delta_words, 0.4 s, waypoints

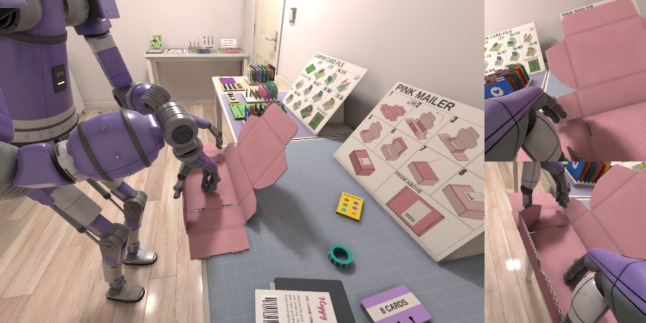R -122 404 454, -27 95 -16, 62 30 73, 77, tips 16 -1 124, 21 92 125, 4 90 124, -12 88 122. L -112 398 653, 24 93 -26, -92 13 -38, 79, tips 13 1 124, 21 -93 125, 4 -93 125, -13 -94 121. Base. Camera 1214, 2 56 83, 100 -3 0

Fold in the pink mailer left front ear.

R left 4 down 11 near 4 tipnear 2 tipleft 2 close 1t499501500i500502500m499501501r500500500 L right 17 down 1 near 45 tipnear 2 cw 4 tipleft 7 close 1t503498500i500500499m500499500r500500500 B500500500
